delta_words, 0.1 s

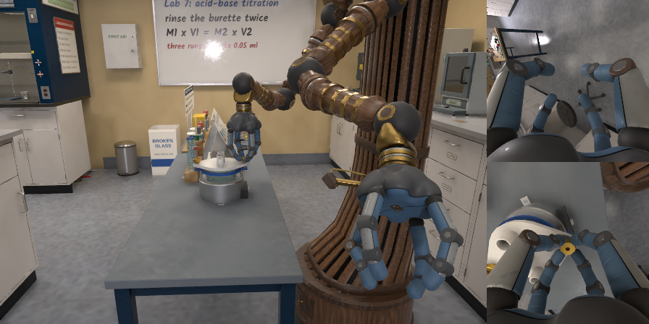R 1 362 1308, 1 100 0, 45 0 -89, 23, tips 0 -21 178, 21 -1 179, 1 22 178, -21 0 178. L 221 303 431, -22 67 -71, -62 46 64, 70, tips 0 45 179, 45 0 179, 0 -45 179, -45 0 179. Base. Camera 522, 0 28 96, 100 1 0

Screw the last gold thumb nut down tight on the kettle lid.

R up 1 near 1 cw 27 close 15t500512494i479505488m498482490r518498490 L right 0 open 1t500500500i501500500m500500500r500500500 B500500500
